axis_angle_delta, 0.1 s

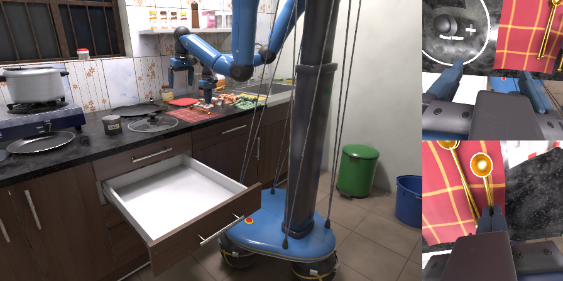R 458 82 860, 0 0 -100, -1 -100 0, 5. L 407 296 992, 22 -3 -98, -12 -99 0, 94. Base. Camera -615 994 1182, 70 -61 -37, -66 -75 -4

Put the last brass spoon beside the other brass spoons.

right position: 0.6 3.1 -0.3; rotation: 0.89 -0.46 0.06 0.3; gripper: 0.5
left position: 0.0 0.0 0.0
base: 0.0 0.0 0.0
